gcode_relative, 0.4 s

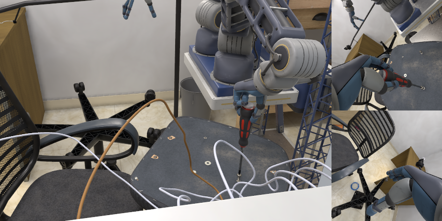R 521 8 951, 0 0 -100, 100 0 0, 81, tips 13 -10 103, 18 89 104, 3 90 105, -11 90 102. L 336 579 868, 2 -4 -100, -32 95 -5, 21, tips 14 -20 104, 21 -53 105, 6 -55 105, -8 -36 47. Camera 651 1224 1289, -16 -84 -51, -98 18 1

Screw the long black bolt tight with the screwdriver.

T1 G91 G1 X0.0 Y0.1 Z0.0
T2 G91 G1 X1.2 Y0.7 Z0.4 A0.2 B-0.5 C47.2 S6.6
